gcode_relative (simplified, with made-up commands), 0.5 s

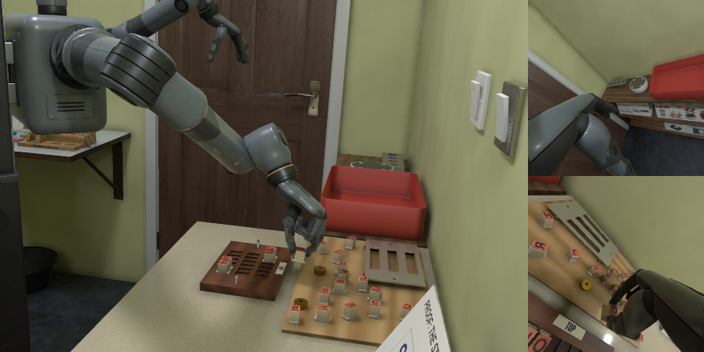R 390 -516 82, -24 -10 -97, 63 -77 -8, 5, tips 16 32 123, 25 62 124, 6 45 63, -13 42 57. L 588 148 414, 0 0 -100, -100 0 0, 96, tips 17 13 122, 29 -106 123, 6 -107 125, -18 -107 121. Camera -250 -1318 506, 54 80 -26, 83 -55 5

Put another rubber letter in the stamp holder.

T1 G91 G1 X-23.1 Y72.5 Z-7.4 A-6.0 B-7.0 C-10.3 S0.0
T2 G91 G1 X0.0 Y0.1 Z0.0
